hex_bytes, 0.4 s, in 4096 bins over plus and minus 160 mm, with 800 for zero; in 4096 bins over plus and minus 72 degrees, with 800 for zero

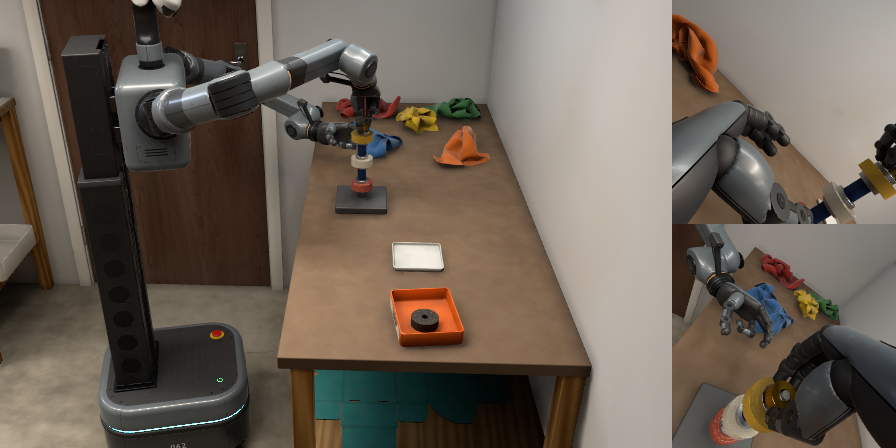R 67 700 1809, 1 100 0, 25 0 97, 24, tips 16 27 123, 25 68 124, 6 68 125, -13 40 58. L 33 808 1960, 25 0 -97, -97 0 -25, 68, tips 16 -4 123, 27 -89 125, 6 -89 124, -13 -41 66. Camera 934, 0 48 88, 100 0 0

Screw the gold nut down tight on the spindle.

80A80080680480BC3EE5D8008008008008008008008008007FF80D7FA8008028057FF8008004C9800800800800800800800800800800800800
